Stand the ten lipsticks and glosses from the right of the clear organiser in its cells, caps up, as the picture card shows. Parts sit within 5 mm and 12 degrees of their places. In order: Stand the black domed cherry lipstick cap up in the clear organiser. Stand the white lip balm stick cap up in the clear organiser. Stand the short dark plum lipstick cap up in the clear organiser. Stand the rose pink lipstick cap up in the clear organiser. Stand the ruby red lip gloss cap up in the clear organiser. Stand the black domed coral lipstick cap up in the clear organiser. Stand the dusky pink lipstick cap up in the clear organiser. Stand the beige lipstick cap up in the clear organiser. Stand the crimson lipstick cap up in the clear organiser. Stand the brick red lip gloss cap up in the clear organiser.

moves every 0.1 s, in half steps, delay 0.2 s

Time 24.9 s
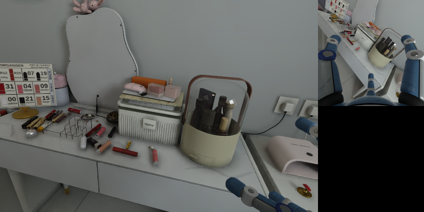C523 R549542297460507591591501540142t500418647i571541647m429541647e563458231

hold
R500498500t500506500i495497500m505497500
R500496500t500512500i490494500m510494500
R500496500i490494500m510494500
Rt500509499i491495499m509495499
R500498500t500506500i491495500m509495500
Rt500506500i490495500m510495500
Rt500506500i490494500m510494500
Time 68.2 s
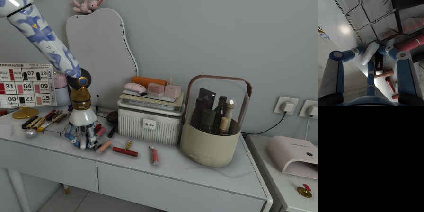C523 R438600385500600500595500532042t500470647i525514646m474515646e397475351

Rt500506499i496498500m504498500
Rt500506500
R499500499t500505500i495498500m505497500
R499500499t500504500i495498500m504497500
Rt500505500i496498500m504497500
Rt500501500i495497500m505497500
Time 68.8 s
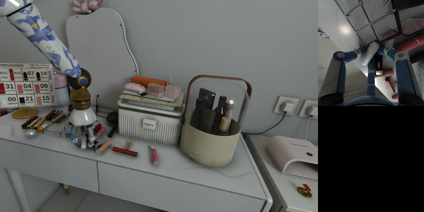C523 R437600385500600500595500532031t500477647i521512647m479512647e397475351

Ri499499500m505497500
Rt500504498i496497498m504497498
Rt500508497i493496497m505496497
R500500500i493496497
R500492500t500508497i494495497
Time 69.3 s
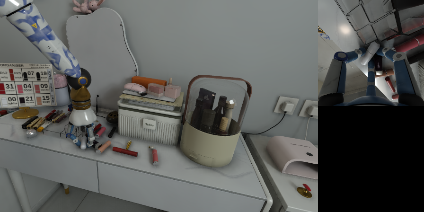C523 R437600385500600500595500532025t500478647i518511646m483511646e397475351

R500482500i497495498m503495498
R500464500i499495499
R503450497500502500500
R518446487500512500500
R535452473500524500500
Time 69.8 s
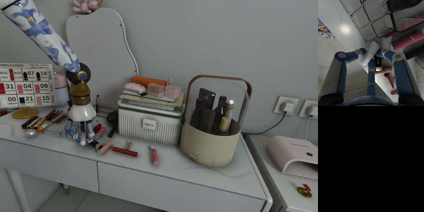C523 R438592385500600500595500532023t500479647i516510646m484511646e394471348

R556474457500538500500
R572496442500550500500i499495499m502494498
R575520439499550501500
R567536446500546500500
R550536462499534499500
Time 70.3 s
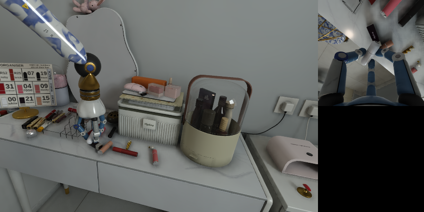C523 R454588372499600500600501495023t500479647i516510646m484511646e399472344

R529524476499520499500i500495499m501494499
R513512488500510497500
hold
hold
hold
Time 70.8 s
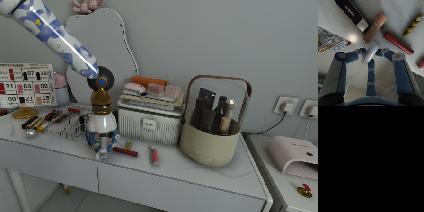C523 R461594366500600500597500476024t500479647i516510646m484510646e404478343

R503504500
R503510500
R504516499
R504518499
R503520500
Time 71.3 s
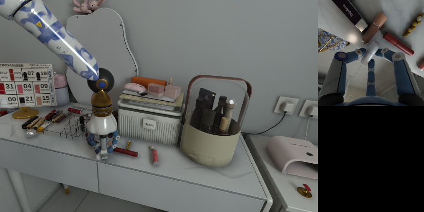C523 R462596366500600500597500476024t500478647i516510646m484510646e405479344

R503516500500502500500
R500512500
R500506500t500506498i500496500m501496499
R500502500t500502500i500499500m500498500
Rt500499500i501500500m499500500
